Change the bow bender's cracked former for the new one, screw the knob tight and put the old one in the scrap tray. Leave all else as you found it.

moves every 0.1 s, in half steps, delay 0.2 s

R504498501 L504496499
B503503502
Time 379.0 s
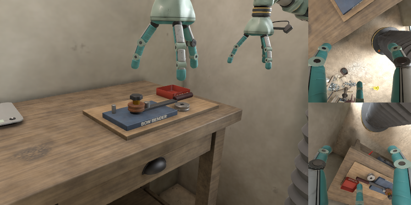C519 R588530470500600500425500434142t500418647i571541647m429541647e649483502 L507522386500600500575500566142t500582647i571459647m429459647e522445319

B511511507
L498500500 B521521513
R488500498 B530531518
B537538523
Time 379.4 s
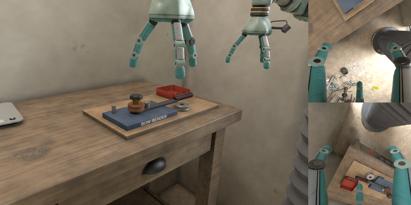C519 R582530470499600500426499432142t500418647i571541647m429541647e640483503 L503521384499600500574501567142t500582647i571459647m429459647e517445318

B541543526
B541543526
B538540523
B532533520
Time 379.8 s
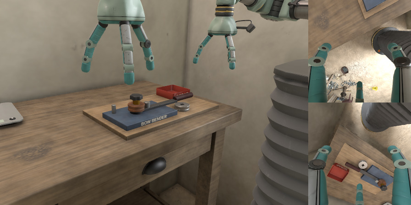C519 R547531465501600500431500427142t500418647i571541647m429541647e606483503 L474523375501600500569500573142t500582647i571459647m429459647e497445309

B524525516
B515515510
hold
hold
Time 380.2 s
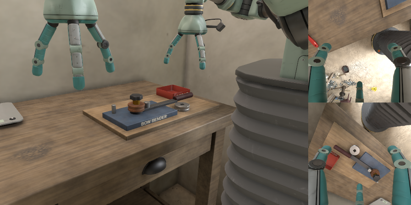C519 R527530461501600500435500424142t500418647i571541647m429541647e585483502 L459522366500600500565500576142t500582647i571459647m429459647e485445302

hold
hold
hold
hold
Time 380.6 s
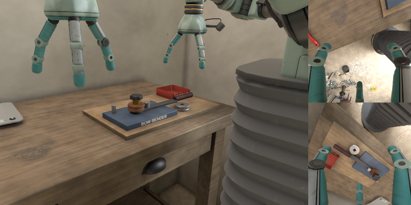C519 R529530461500600500435500424142t500418647i571541647m429541647e585483502 L461521367500600500565500576142t500582647i571459647m429459647e485445302

hold
hold
hold
hold
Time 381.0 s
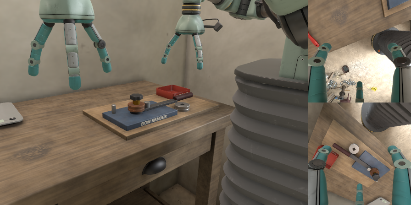C519 R527531461500600500435500424142t500418647i571541647m429541647e584483501 L459522367500600500565500576142t500582647i571459647m429459647e484445303

hold
hold
L500498498
L501496494
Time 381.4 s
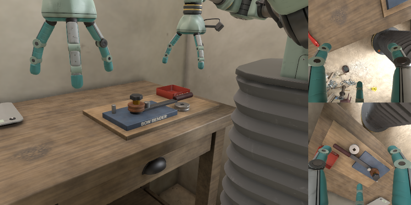C519 R528530461500600500435500424142t500418647i571541647m429541647e584483501 L460522367500600500565500576142t500582647i571459647m429459647e484445303

L500494488
L497494479502500502500
L493494472
L490494464502498502500
